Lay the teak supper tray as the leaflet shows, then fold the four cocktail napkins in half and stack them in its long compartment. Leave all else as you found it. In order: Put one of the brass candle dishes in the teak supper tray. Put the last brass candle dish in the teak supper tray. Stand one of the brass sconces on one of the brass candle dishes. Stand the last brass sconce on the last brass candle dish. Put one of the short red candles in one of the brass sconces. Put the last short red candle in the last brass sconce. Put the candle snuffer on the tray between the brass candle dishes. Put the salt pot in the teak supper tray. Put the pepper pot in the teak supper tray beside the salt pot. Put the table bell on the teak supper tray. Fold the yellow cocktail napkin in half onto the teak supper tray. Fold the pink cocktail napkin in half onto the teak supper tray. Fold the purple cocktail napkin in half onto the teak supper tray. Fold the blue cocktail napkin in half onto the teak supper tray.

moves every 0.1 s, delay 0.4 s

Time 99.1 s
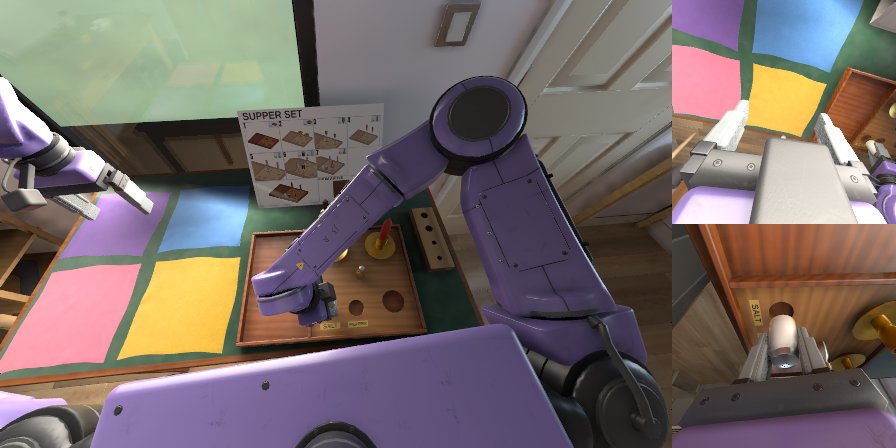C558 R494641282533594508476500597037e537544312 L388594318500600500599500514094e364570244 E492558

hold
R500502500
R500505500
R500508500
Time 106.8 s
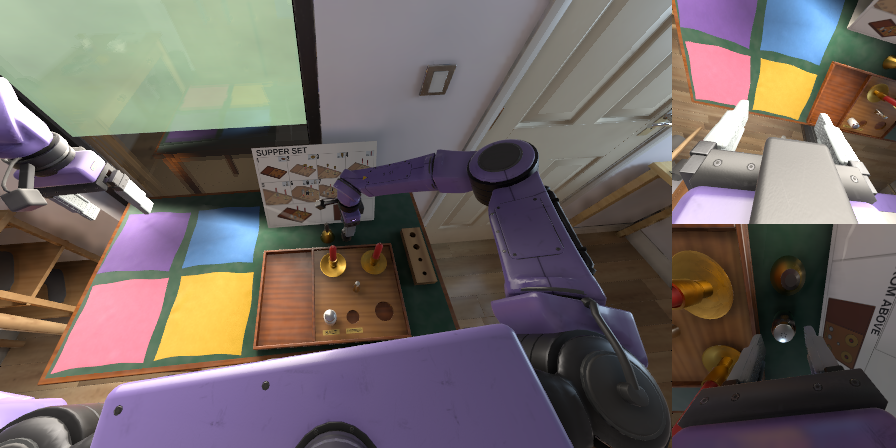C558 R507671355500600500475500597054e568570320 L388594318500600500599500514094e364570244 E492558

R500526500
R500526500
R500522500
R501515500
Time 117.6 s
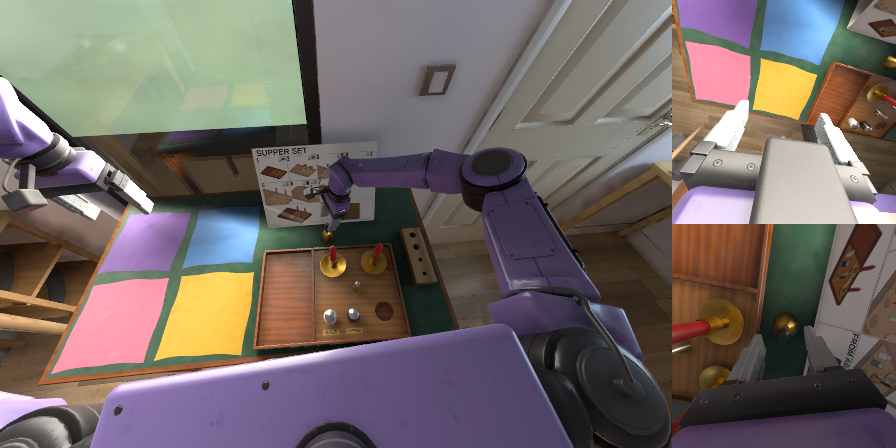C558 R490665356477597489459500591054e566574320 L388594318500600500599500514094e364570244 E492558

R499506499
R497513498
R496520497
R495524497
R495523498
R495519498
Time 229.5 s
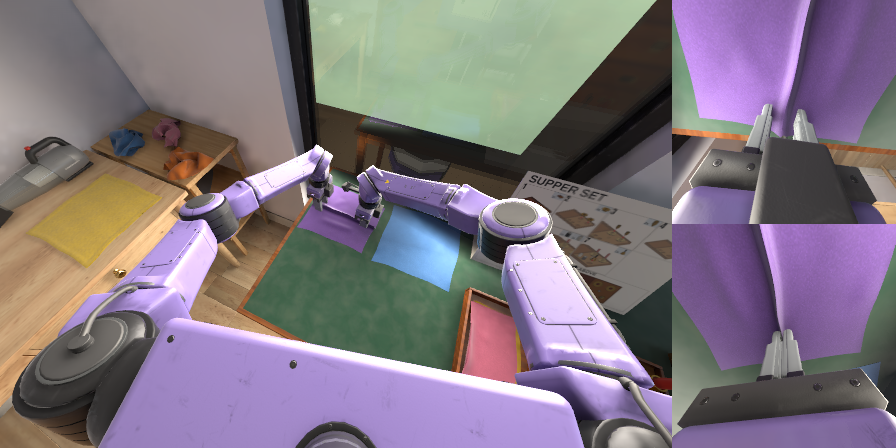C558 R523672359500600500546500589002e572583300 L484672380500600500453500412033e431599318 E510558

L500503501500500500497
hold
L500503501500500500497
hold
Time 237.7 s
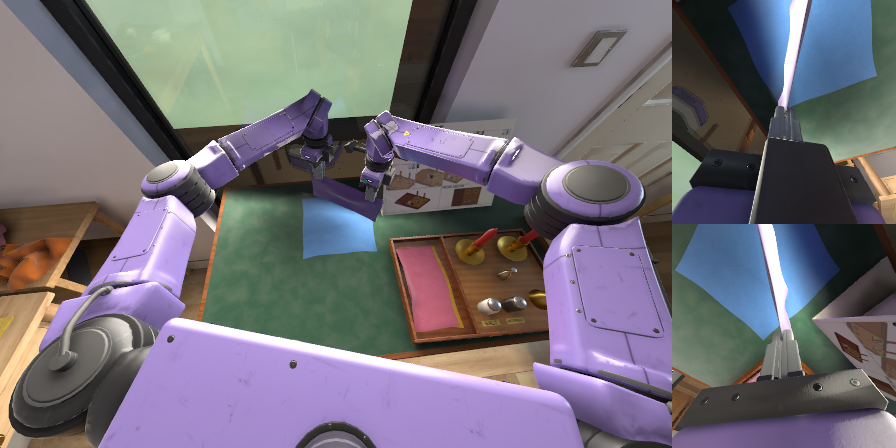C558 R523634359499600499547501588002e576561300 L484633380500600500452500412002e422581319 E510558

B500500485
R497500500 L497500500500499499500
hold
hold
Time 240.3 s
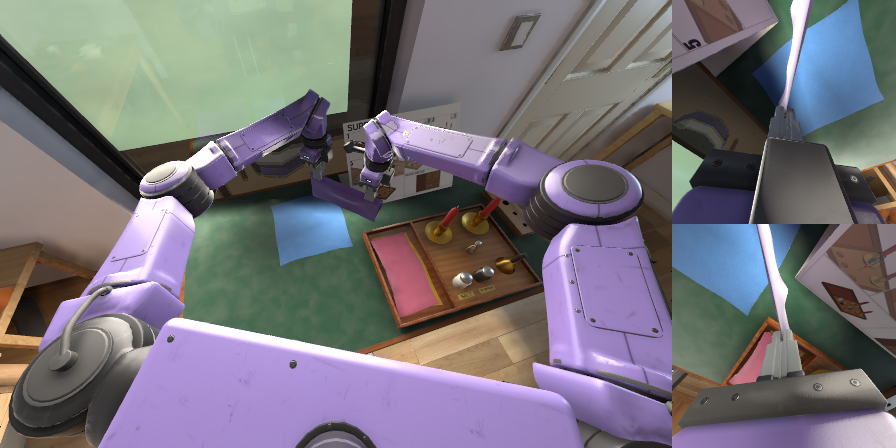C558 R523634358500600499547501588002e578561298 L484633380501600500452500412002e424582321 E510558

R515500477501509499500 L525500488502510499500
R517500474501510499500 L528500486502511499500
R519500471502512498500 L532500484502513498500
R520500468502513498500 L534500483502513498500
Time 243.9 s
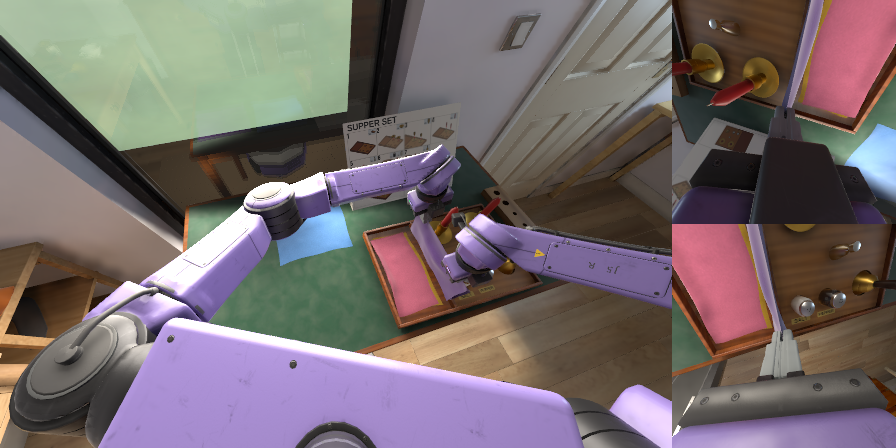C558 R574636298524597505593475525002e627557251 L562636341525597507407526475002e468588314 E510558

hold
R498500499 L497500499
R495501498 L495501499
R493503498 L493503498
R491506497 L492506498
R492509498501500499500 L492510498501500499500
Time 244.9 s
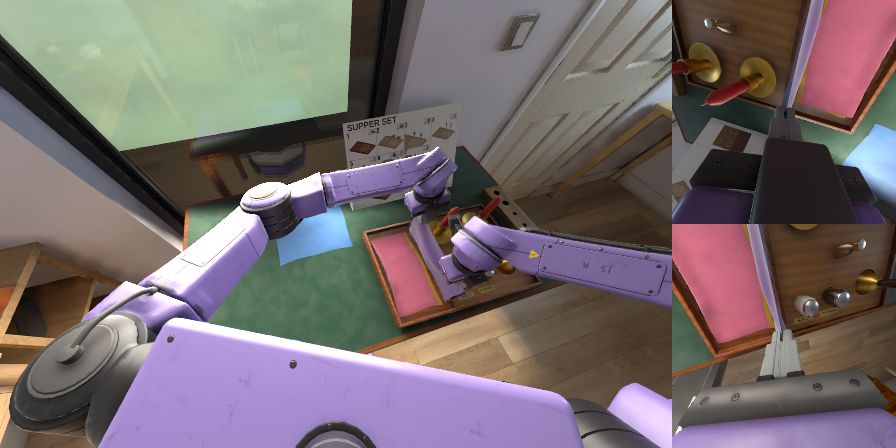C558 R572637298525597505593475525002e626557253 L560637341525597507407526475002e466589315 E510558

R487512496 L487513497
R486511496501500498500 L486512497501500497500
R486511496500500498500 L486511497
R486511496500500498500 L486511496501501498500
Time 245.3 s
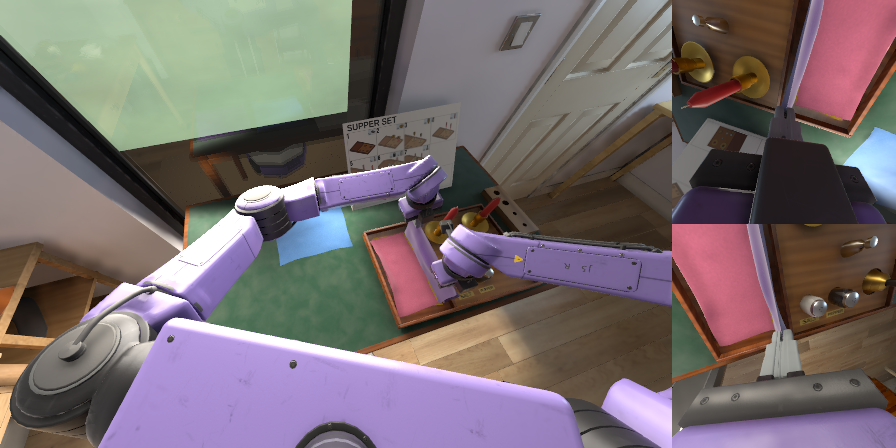C558 R569642297527596506593473525002e624557257 L558641340527596508407528475002e462592316 E510558

R486511496500500498500 L486510496500500498500
R486511496501500497500 L486511496500500497500
R487511496501500497500 L486511496501500497500
R487511496501500497500e486508521 L486512497501500497500
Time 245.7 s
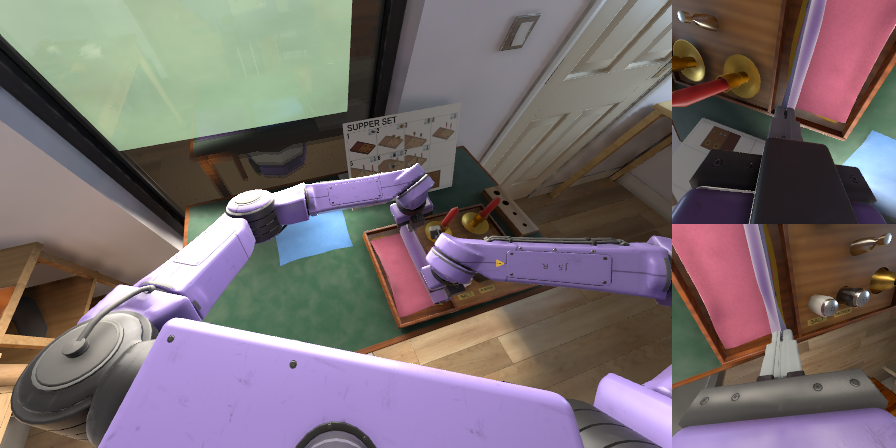C558 R565645296529595507592470525002e621558264 L554645339530595509408531475002e456596316 E510558

R487511496501500497500 L487512497501500497500
R487511496501500497500 L487512497501500497500
R487512496501500497500 L487512497501500497500
R487512496501500497500 L487512497501500497500
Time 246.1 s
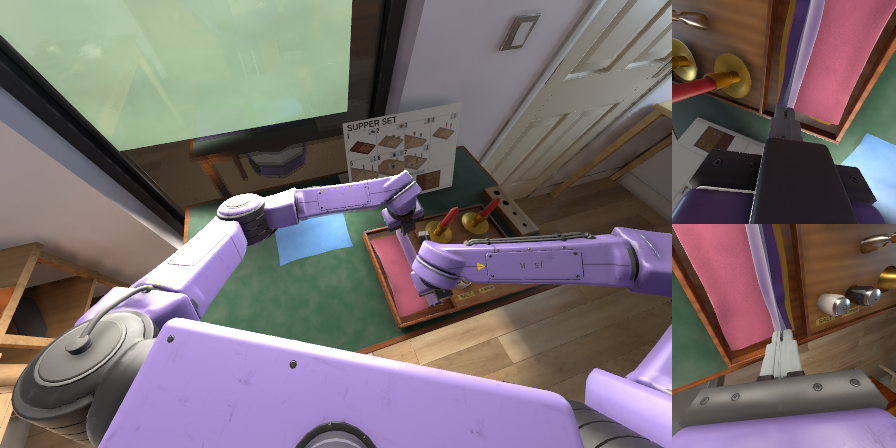C558 R561649295532594508591467525002e616559271 L549649338532594509409534476002e450599316 E510558

R487512496501500497500 L487512497501500497500
R487512496501500496500 L488512497501500496500
R488513496501500496500 L488512497501500496500
R488513496501500495500 L488513497501500495500
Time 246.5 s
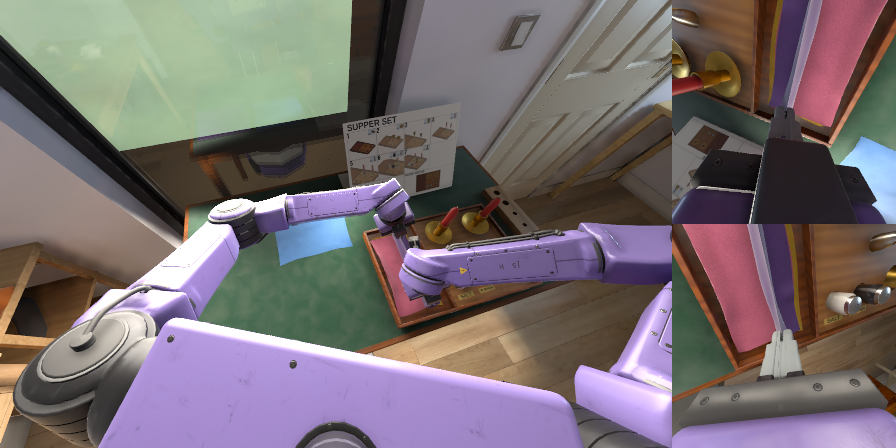C558 R557652294535593509590464524002e612561278 L545652337535593510410537476002e444602316 E510558

R489513496501500495500 L489513497501500495500
R489513496501500495500 L489514497502500494500
R489513497501500495500 L489513497502500494500
R489513497501500495500 L489513497502500494500
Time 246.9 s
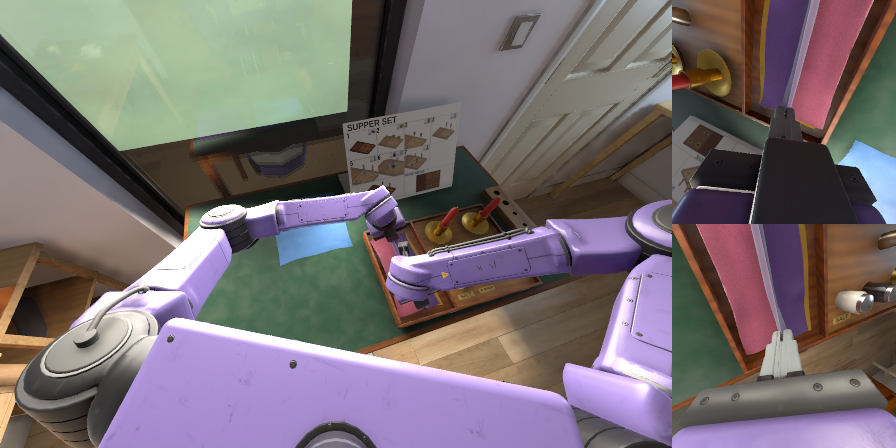C558 R553656293539592510588460524002e605564284 L542656336539591511412540476002e438606314 E510558

R489512497502500494500 L489512497501500495500
R490510497502500495500 L490511497501500495500
R491508497502500495500 L491509498501500495500
R492506497501500496500 L492507499501500496500
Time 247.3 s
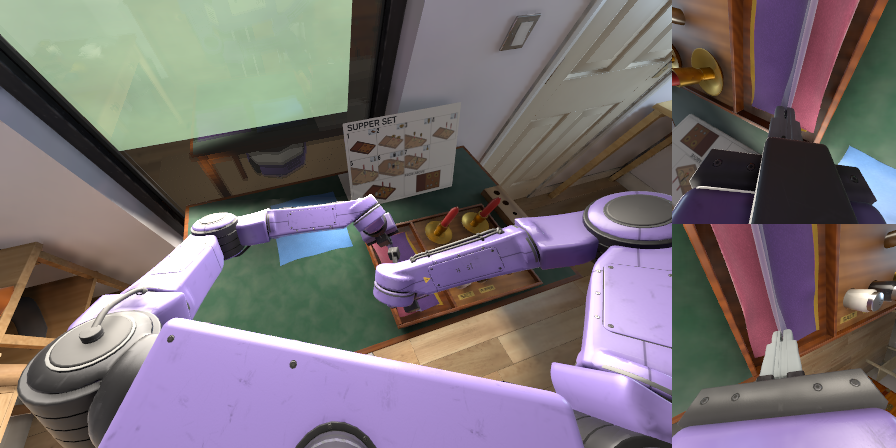C558 R550660292544589511586455523002e598567290 L538660335544589512414546477002e432610312 E510558

R494505497 L494505499501500496500
R496503498500500498500
R498502499
R499501499500500499500
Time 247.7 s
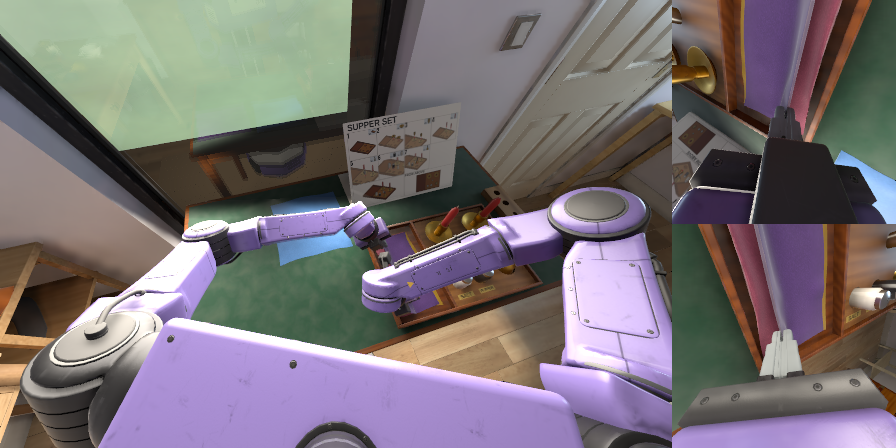C558 R547663291549586512583450522002e591570294 L535663334549586513417551478002e427613309 E510558

hold
hold
hold
R500500500500500500513 L499500500500500500513
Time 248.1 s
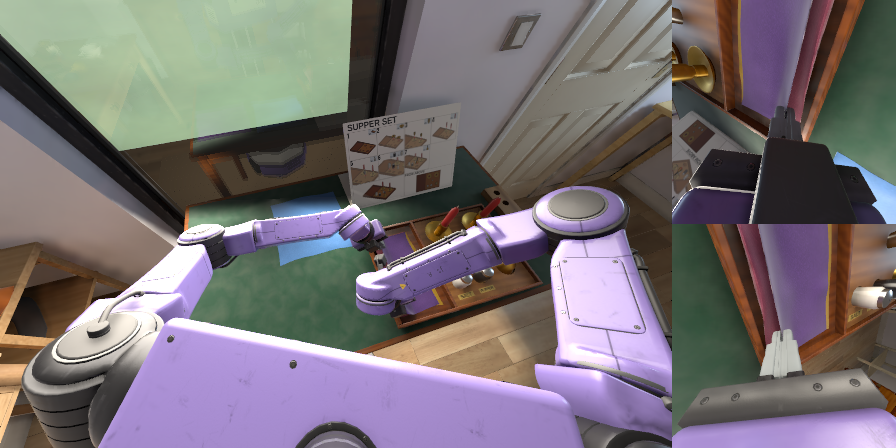C558 R545664290551585513582448522002e587571296 L534664334551585514418553478002e424614308 E510558

hold
hold
hold
hold
hold
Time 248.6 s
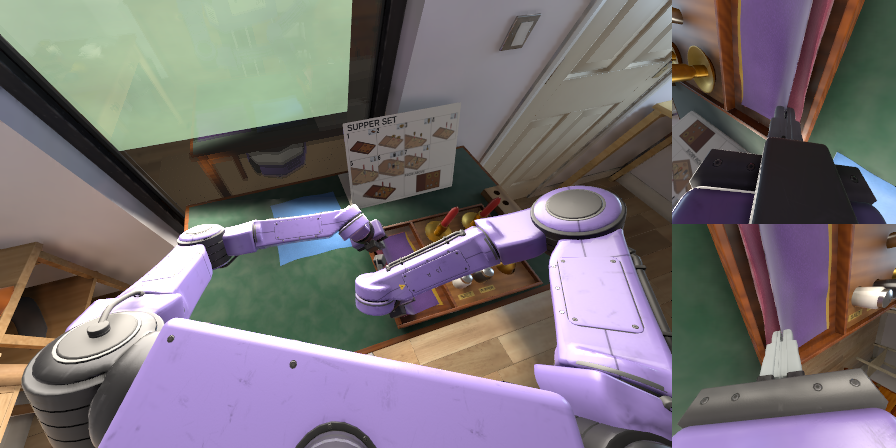C558 R545664290551585513582448522004e586571296 L534664334551585514418553478011e424614308 E510558

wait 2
R500499500500500501500 L500500500500500501500
R499499499499500503500 L500500500500500503500
R499499499499500504500 L499499500499500504500
R499499499499500505500 L499498499499500505500
R498499499499500506500 L498498499498500506500
R498498500498500507500 L498498499498500507500
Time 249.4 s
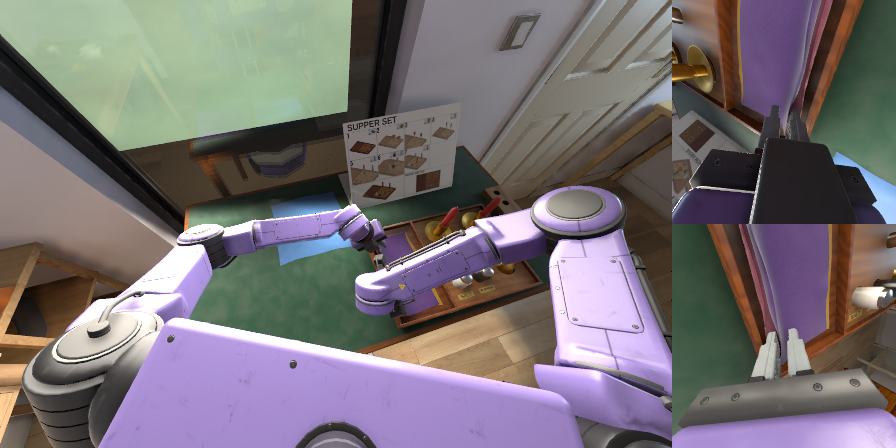C558 R545664290551585513582448522015e586571296 L534664334551585514418553478015e424614308 E510558

R497498499498500508500 L497498499498500509500
R497498499497500509500 L497498499498500510500
R497498499497500510500 L497498499498500510500
R497498499497500510500 L497498499497500510500
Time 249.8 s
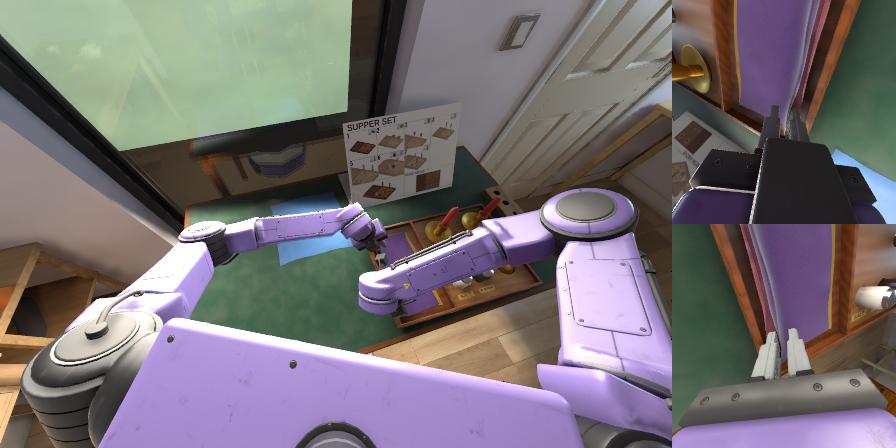C558 R545664290547588512585452523015e589571295 L534664334547587513416549478015e425613309 E510558

R497498499497500510500 L496498499497500510500
R496499499498500510500 L496498499497500510500
R495499499498500511500 L496498499497500510500
R495500499497500511500 L495499499497500511500
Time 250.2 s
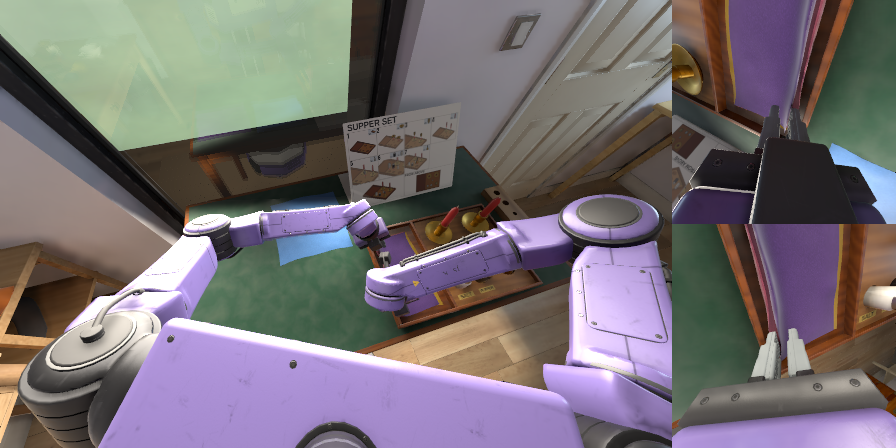C558 R544663290539592510589460524015e595571292 L533664334539591511412540477015e429609312 E510558

R495500499497500511500 L495500498497500511500
R495500499497500510500 L495500499497500511500
R494500499497500510500 L494500498497500510500
R492500498497500510500 L492500498497500510500
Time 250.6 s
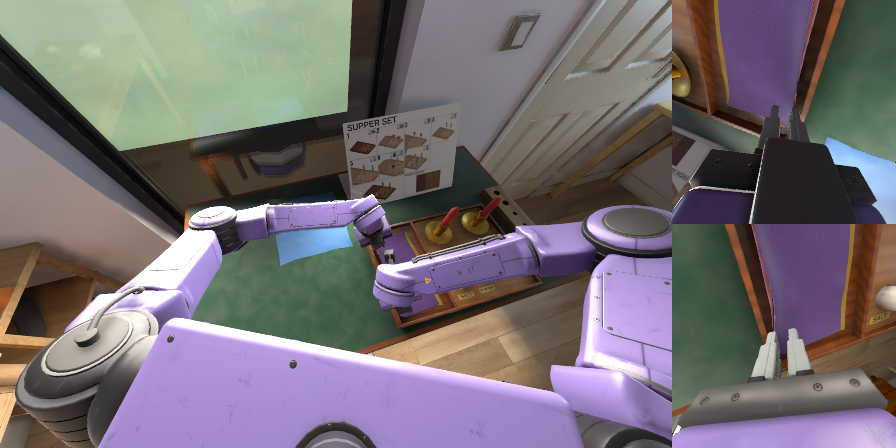C558 R543663290528596507592471525015e602572288 L531663333529595508408530475015e433606314 E510558

R490500497497501511500 L489499497497500510500
R487498496498500510500 L487498496498500510500
R482494495498500509500 L482494496498500509500
R478490495498500507500 L479490496498500507500
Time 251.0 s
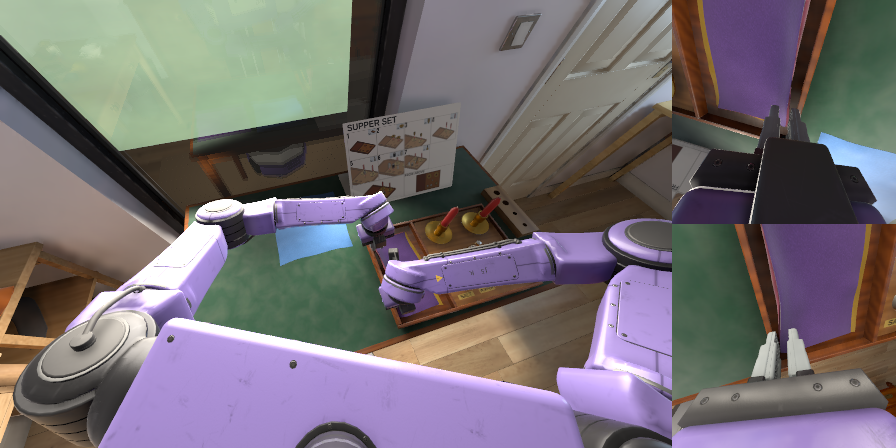C558 R541663289518598504595482526015e607574283 L530663333518598505405519475015e437602316 E510558

R476485499499500505500 L476486499498500506500
R476483503499500504500 L475483503
R477481507 L477481506
R478481509499500502500 L477481509500500502500e482489503
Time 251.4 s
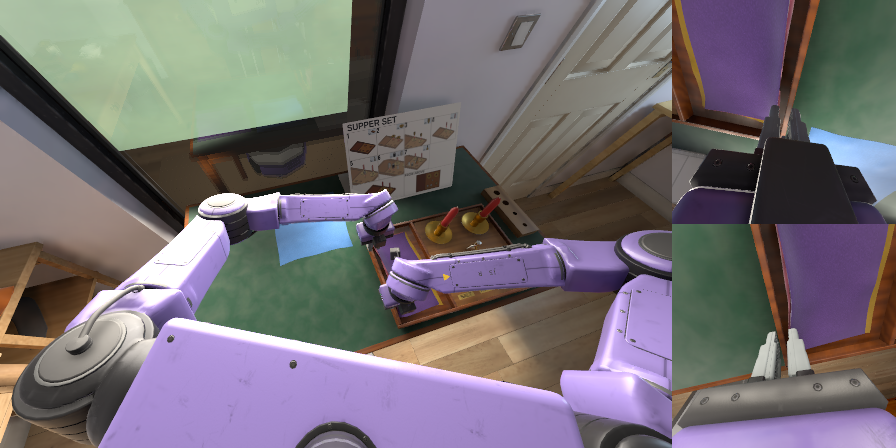C558 R537662288507600501596493526015e611576280 L526663332508600502404508474015e439599317 E510558

R479481509 L479481509e483491502
R480482509499500502500 L480482509500500502500
R481484508 L481484508
R483485507 L483485507499500502500
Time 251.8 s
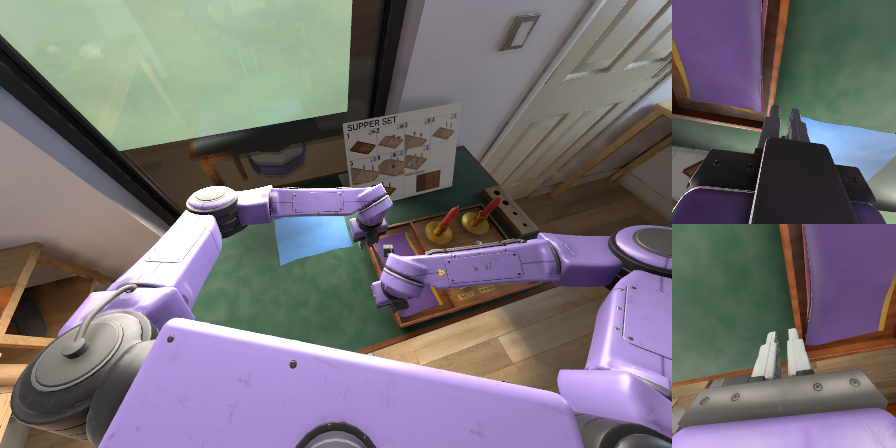C558 R530658289502600500597498526015e608575282 L519658332503600501403503474015e435595319 E510558

R485487506500500501500 L486487506
R488489506 L488489506
R492493504500500501500 L492493504
R496496502
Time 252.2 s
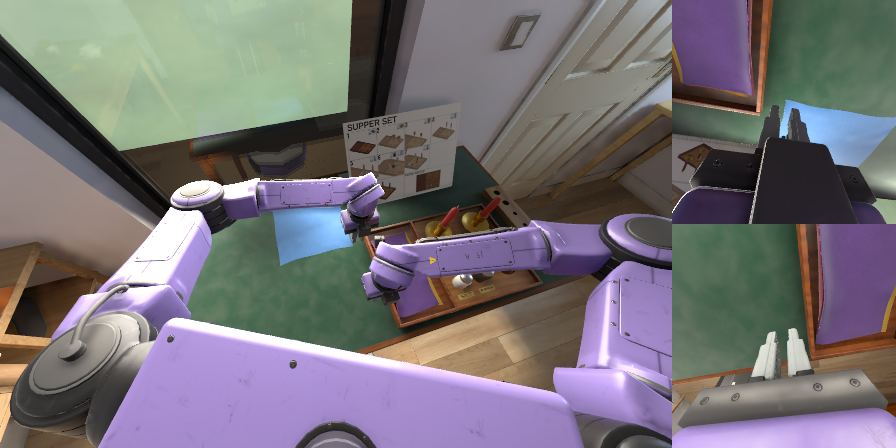C558 R524652291501600499597499526015e604573286 L513652335502600501403502474015e430592319 E510558

L498498500
hold
hold
L500500500
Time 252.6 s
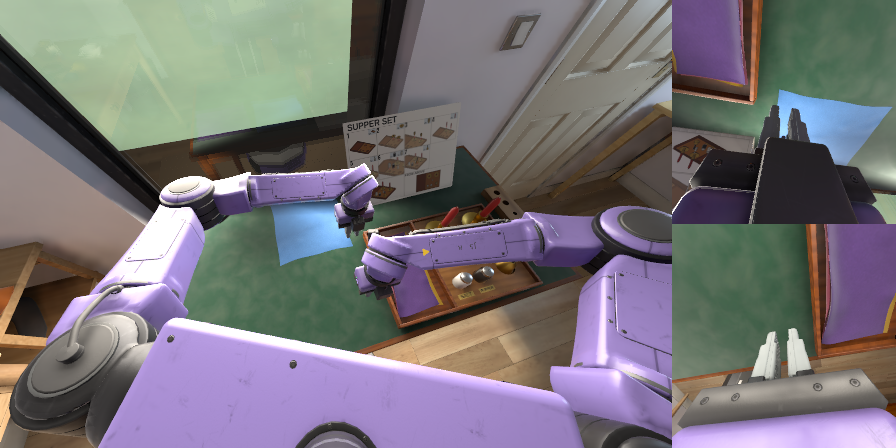C558 R520648293500600499597500526015e601572288 L509649337500600500403501474015e426590320 E510558

R498500501500500500532 L499500501500500500532
R494500504 L495500504
R489500509 L489501509
R481501514 L481501515
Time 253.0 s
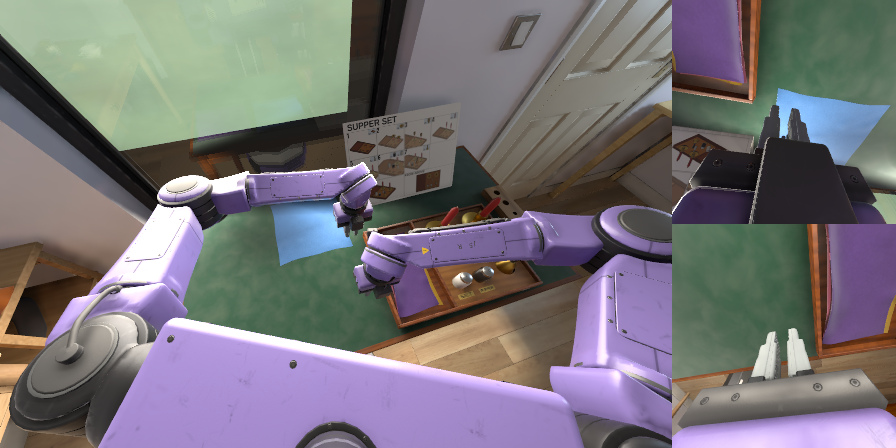C558 R520648293500600499597501526015e601572288 L508648337500600500403500474015e426589320 E510558

R475501519 L474501520
R468502525 L467501525
R463501529 L462501529
R458502533 L458502533
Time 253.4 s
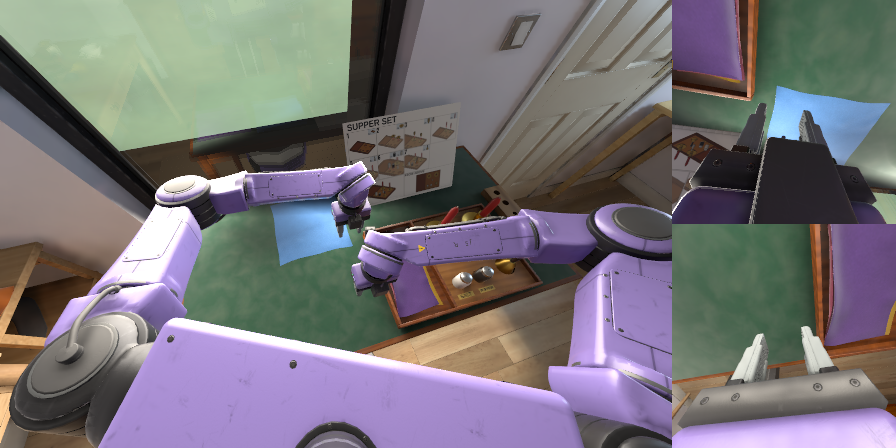C558 R518648295500600499597501526047e600572289 L506649338500600500403500474047e425589320 E510558

R455502535 L456502535500499500500
R455503536 L454503536
R455504538501499501500 L454504537
R458507540 L457507540
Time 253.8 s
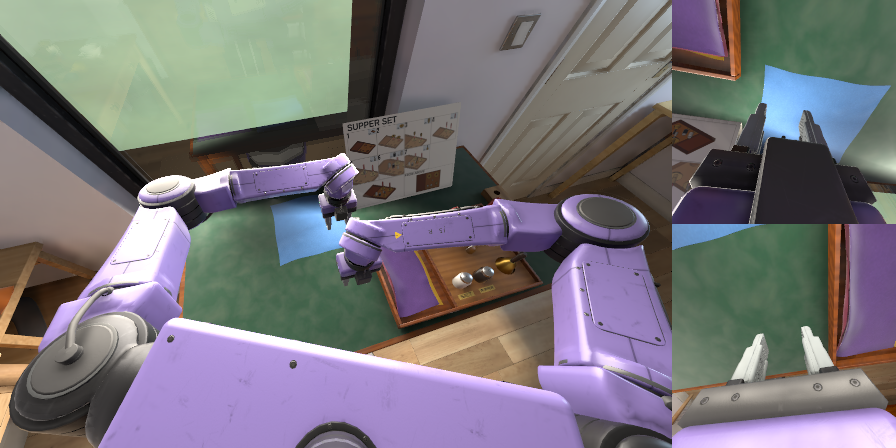C558 R508649302500600499597500526047e591573294 L497649346500600500403500474047e419588318 E510558

R462510543 L461511542
R467515545 L466515544
R470518546501499500500 L469518545500499501500
R474522543 L473522543
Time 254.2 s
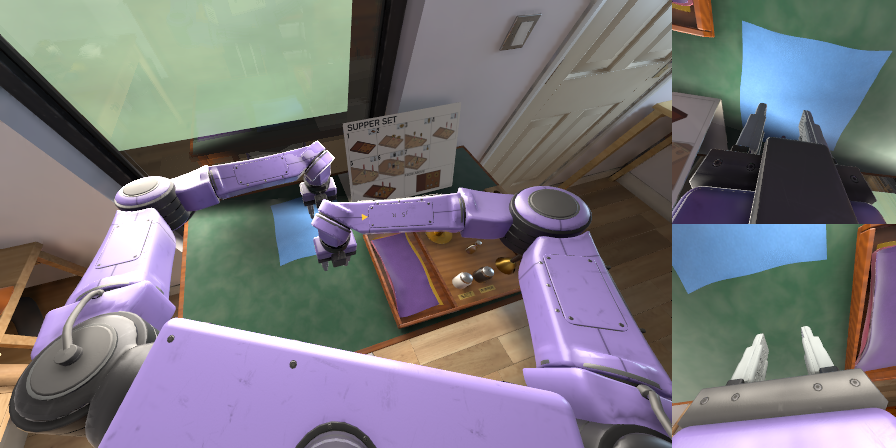C558 R495650313500600499596500526047e577575299 L483650357501600500404501474047e411587316 E510558

R478525538 L477525538501499500500
R484528528 L483527528
R490529519 L489528518
R495526510 L495525510
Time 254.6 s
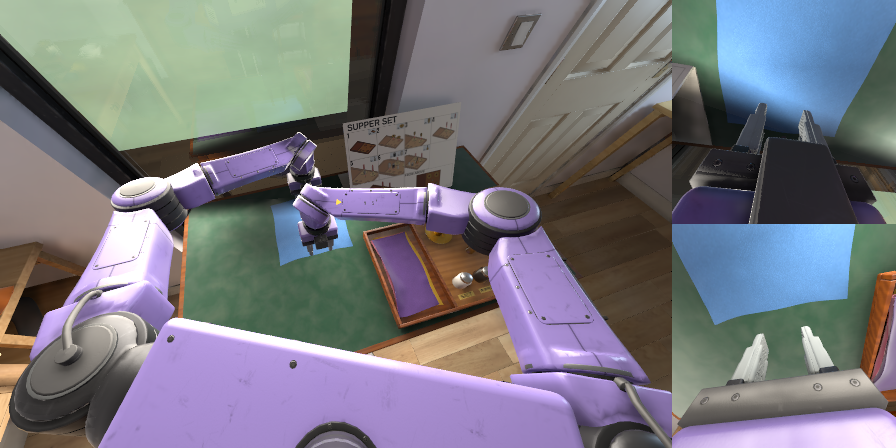C558 R484654327500600499596500527047e563578301 L473654370500600500404500473047e410587316 E510558

R498522505 L498521504
R500514502 L500513502
hold
L500503500
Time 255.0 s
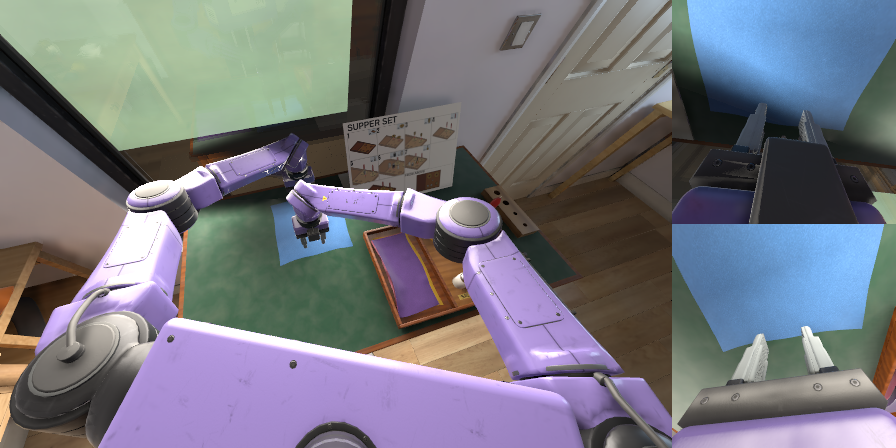C558 R479662335500600499596500527047e552583300 L467663379500600500404500472047e414589316 E510558

hold
hold
hold
R500504500
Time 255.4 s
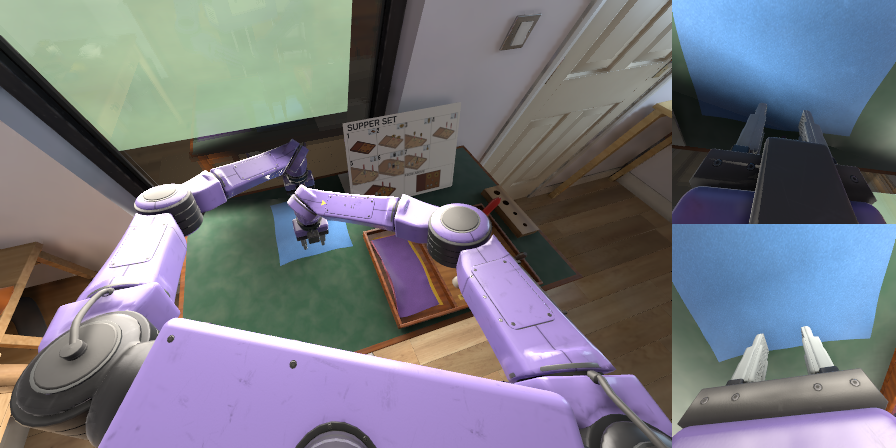C558 R479667336500600499596500528047e550586300 L467667380500600500404501473047e415592316 E510558

R500508500
R500511500
R501512500
R501512501
R501511500
